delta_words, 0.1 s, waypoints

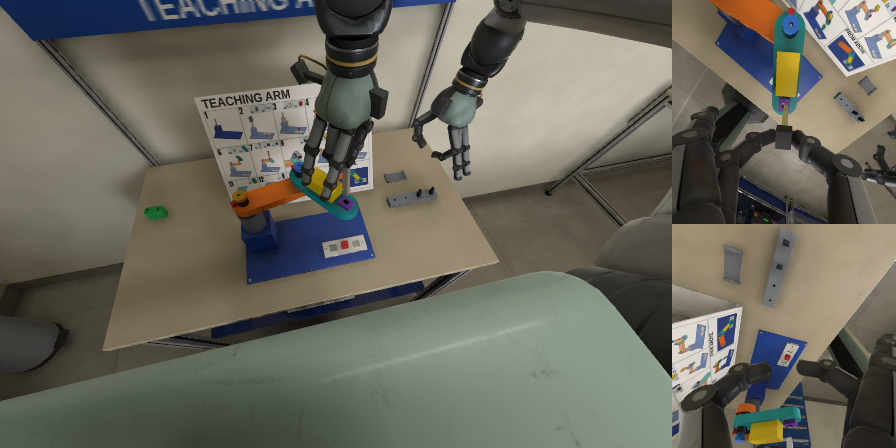R 225 415 448, -23 96 -16, 59 0 -81, 25, tips 0 -22 128, 23 101 131, 0 20 130, -23 103 129. L 19 294 305, 1 100 -1, 64 0 77, 12, tips 0 15 144, 23 -79 145, 0 -14 146, -23 -84 143. Base. Camera 1487, 0 86 50, 100 0 0

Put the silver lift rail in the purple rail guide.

R right 0 tipaway 0t500499500i500502498m500500499r500499501 L right 1 down 9 near 14 tipaway 7 tipleft 1 close 12t500487494i500500500m500522490r500496497 B500500500
